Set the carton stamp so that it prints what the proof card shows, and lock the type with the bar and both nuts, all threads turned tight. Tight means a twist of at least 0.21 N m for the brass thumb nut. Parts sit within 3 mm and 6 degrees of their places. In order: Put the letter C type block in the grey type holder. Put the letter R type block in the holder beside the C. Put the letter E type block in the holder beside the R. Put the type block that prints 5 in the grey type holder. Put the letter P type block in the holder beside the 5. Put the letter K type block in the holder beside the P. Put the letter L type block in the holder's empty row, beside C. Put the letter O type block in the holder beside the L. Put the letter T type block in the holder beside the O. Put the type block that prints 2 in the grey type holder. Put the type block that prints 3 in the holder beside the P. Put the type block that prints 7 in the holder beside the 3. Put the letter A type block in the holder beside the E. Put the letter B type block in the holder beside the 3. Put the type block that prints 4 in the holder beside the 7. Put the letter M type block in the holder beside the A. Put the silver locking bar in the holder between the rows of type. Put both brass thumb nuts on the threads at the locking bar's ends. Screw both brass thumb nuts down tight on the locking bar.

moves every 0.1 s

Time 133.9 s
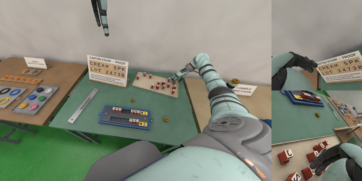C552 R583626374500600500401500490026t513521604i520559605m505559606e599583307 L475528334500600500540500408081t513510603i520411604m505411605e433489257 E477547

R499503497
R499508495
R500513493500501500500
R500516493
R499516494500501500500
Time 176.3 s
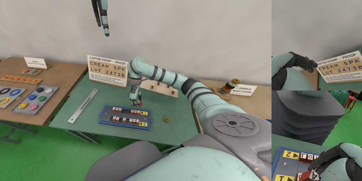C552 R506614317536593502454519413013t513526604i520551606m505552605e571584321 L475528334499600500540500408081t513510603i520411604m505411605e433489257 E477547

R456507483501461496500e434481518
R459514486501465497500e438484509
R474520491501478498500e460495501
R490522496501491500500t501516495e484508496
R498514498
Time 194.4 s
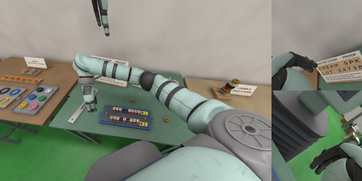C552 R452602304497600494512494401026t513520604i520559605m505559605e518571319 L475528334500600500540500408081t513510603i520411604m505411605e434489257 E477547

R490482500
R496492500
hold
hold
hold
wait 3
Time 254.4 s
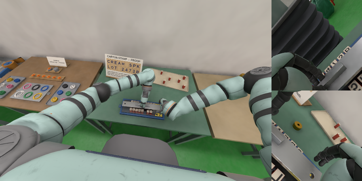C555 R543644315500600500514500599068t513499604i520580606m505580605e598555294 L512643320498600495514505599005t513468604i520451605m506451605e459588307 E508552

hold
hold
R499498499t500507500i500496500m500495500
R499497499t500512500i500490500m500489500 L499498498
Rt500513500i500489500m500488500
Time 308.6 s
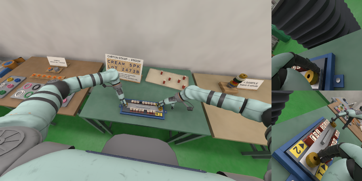C555 R553649320497600495401498513081t512490603i519587604m505590605e620575271 L474650331501600500446500584081t512510603i519426607m505406604e414582306 E508552

R517499502 L490499509i501489498m501505501
R515499492 L497498512i501485497
R510499485i502509499 L504498514i501487497m498507502
R505498482i502513498 L510498515m496508502
R500499482i502512498 L516498514m493509502
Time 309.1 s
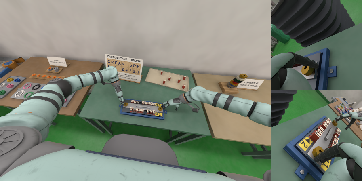C555 R560649316497600496401498514081t512490603i519583606m503589605e623573266 L471650337500600500448500586081t512510603i522414605m515407604e418582308 E508552

R495500482i501507498m502500500 L523499511m490509502
R491501483i501507498m503504500 L524500502m492502501
R485501486i501506498m504507500 L518498494i499497499m496497500
R481501492i501502499m504511499 L509498487m500495499
R480501501m504516498 L500499484
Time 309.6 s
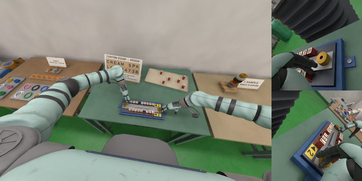C555 R554649309496600496401496514081t512490603i520590604m504576606e622572263 L480650337500600500447500585081t512510603i520411604m504413606e421583309 E508552

R482501512i500499500m504521497 L492500484
R489500521m502520496 L487500487
R498500523m500511497 L485500490
R505499519m497499500 L483499493i501503501
R511498513m496493502 L483498496
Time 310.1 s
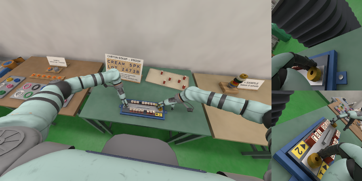C555 R552650318497600495401497513081t512490603i521592603m508598603e620575269 L475650330500600500446500584081t512510603i520410604m504407604e415583305 E508552

R514498507m497492502 L484498501m502504501
R514499500i498494502e503496498 L489498508m502506502
R513499493i499493503 L495499514i500499500m501508502
R510500487i501493503 L503499517m499509502
R506500481i502494502 L510498517m497511502
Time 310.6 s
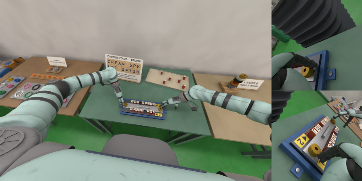C555 R559649318497600496401498514081t512490603i515590604m505590605e622574267 L471650335500600499447501585081t512510603i521411604m513406604e416582307 E508552

R501500478i503495501 L517498514i499500500m492510502
R495501478i505500500 L524498509m490508502
R491500482i504503499 L522499501m493501501
R485500485i502504499m503505500 L518499494m499496500
R482501492m503510499 L510498488i498493497m501495499
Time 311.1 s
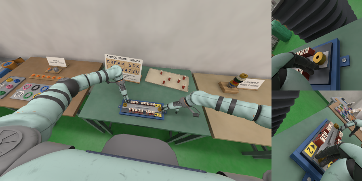C555 R556649310496600496401497515080t512490603i520587605m503578606e623572262 L479650338500600499447500585081t512510603i520415606m504415606e422583309 E508552

R481501502i500503500m504515499 L502498485i499494498m502495499e494499499
R483501512m503520498 L494500485i500498499
R489500520m501520497 L488500487i501501501
R495499517m498513497 L490500492
R498499507m497501499
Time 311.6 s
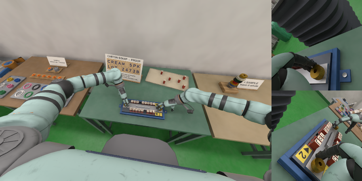C555 R551650315497600495401497513081t512490603i521589604m508598604e621574269 L478650332500600500446500584081t512510603i520409603m506411605e418583307 E508552

R501499500i499501500m497494501
Rm498492502 L501498497i500504501
Ri498500500 Li500504501
hold
Ri499498501
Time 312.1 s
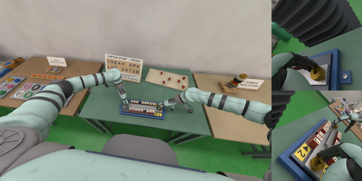C555 R551650315497600495401498513081t512490603i520591604m506591605e620574269 L478650331500600500446500584081t512510603i520412604m506410605e417583307 E508552

Ri500497501m500499500 L499499500i500502501
L499499500
L499499500i500502500
hold
Ri500497501
Li500505502
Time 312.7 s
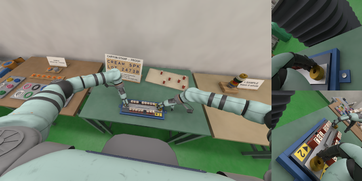C555 R551650315497600495401498513081t512490603i520590604m506590605e620574269 L478650331500600500446500584081t512510603i520411603m506410605e417583307 E508552

Li500507503
Li499509503
hold
hold
Li500508502
Ri500497501 Li500508502
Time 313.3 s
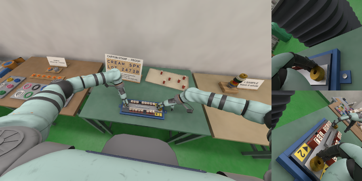C555 R551650315497600495401498513081t512490603i520590604m506590605e620574269 L478650331500600499446501584081t512510603i520413605m506410605e417583307 E508552

R501499501i500496501 L496499500i500509502
R504499508 L488499498
R508499513i499496501 L482499497i499510502
R512499512 L482499501i499509502
R515499507i496491503 L486499507i500499500
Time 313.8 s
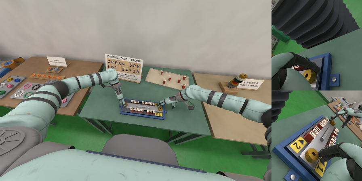C555 R555650320497600495401497513081t512490603i520593602m506590605e620575270 L472650331501600500446501584081t512510603i519422607m506405604e413582306 E508552

R516499498i498490503 L493499512i501491498m500506501
R513500490i500490503 L500498514i501490498m499508502
R508499484i501492502 L507498515i500493498m497509502
R505499482i501493502 L514498514
R503499485i505492502 L519498509m495503501
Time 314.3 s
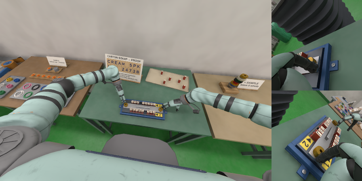C555 R560650314497600495401498514081t512490603i517581606m504590605e624574264 L474650338501600499447501585081t512510603i520414605m506414606e419582307 E508552

Ri504503500 L520498502i500497499m497499500
Ri502507499 L517498497m499497500
Ri501507498 L512499492m500497499
Ri500504499m502501500 L506499487i500494498m501497499
L501499486
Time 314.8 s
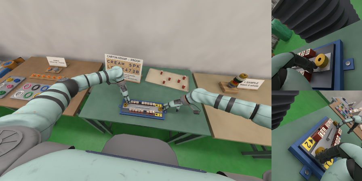C555 R560650314497600495401497514081t512490603i520587605m505588606e623574263 L480650336500600500446500584081t512510603i518413605m505411605e422583309 E508552

L499499490i502496499
hold
Ri501503499m501502499 Li503497499
Ri500502499 Li503497499
hold
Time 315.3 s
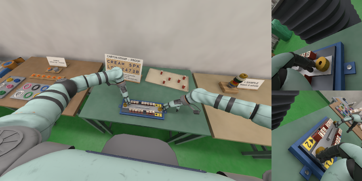C555 R559650314497600495401497513081t512490603i520589604m506589605e623574264 L480650335500600500446500584081t512510603i520409604m506410605e421583308 E508552

hold
Ri500501500m500502500 Li502500500
R499495499t500511501i500491501m500494500 L498496499t500489502i500502501m500506500
R499489499t500516501i500486501m500488500 L499490500t500483501i499503501m500512500
R497487500500494500500t500515501i500487500m500488500 L499487499500498500500t500484501m500513500
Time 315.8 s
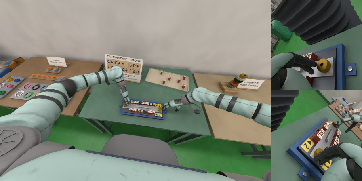C555 R560647314497600495401498512065t512502604i520577605m506581605e624572263 L480648335500600500446500584071t512498604i520410604m506419605e420582308 E508552

R494488500500484500500t500513500i500489500m500488500e493496514 L499488496500494500500t500488500m500512500
R489492501500471500500t500507500i500488500m500488500 L500492493500489499500m500512500
R484496502500458500500t500506500i500495500m500488500 L501496490500484499500t500494500m500512500e482498493
R480498502500450500500t500505500i500495500m500495500 L501498488500481500500i500506502m500501500
R477498502500447499500m500496500 L500499487500480500500t501489499i500510502m500501499
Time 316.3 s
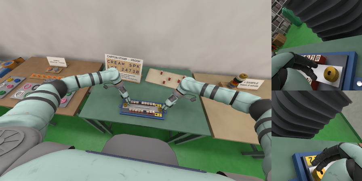C555 R552645315500600495417497445040t512513604i520566605m506566605e613574277 L481645330500600500425500567052t512487604i520414605m506432605e412580306 E508552

R477498502500447499500m500499500 L501499486500480499500t500497500i500507501m500503500
R479498502500447499500t501509499i500495499m500494499 L501498486500480499500i500509499
R483498501500448499500t500501500i500499500m500499500e452496530 L501498488500480500500i500509499
R488498500501448500500e457495523 L501498491500480500500i500510499
R493498499501448500500 L501499494500481500500t500501500i500508500
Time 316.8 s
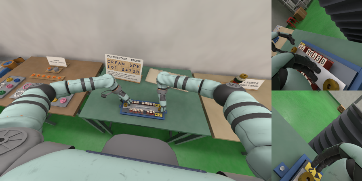C555 R544645316504600498502498400034t513516604i520563605m506563605e589574294 L482645325500600500406500534039t512485604i520430605m505436605e402581299 E508552

R497498499501448499500 L501499497500481500500t501491499i500503501m500505499
R500499499500447499500 L501501499500480499500t500501500i500502500m500501500
R501499498500447499500 L501505499500480499500t500501500
R501501498501448500500 L500508499500483500500t500504501i500505500m500498501
R501505498501449500500 L500509499500488500500t500502500
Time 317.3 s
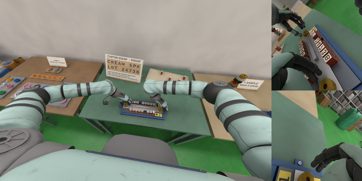C555 R543646316504600503585498448035t513515604i520563605m506564605e580575297 L482649325501600500400501500036t513484605i520435605m505437605e398581295 E508552

R501508499500456500500 L501507498500493500500m500499500
R501509499500469500500e503511495
R501507499501482500500e502506498
R501503499
R500500499500499500500
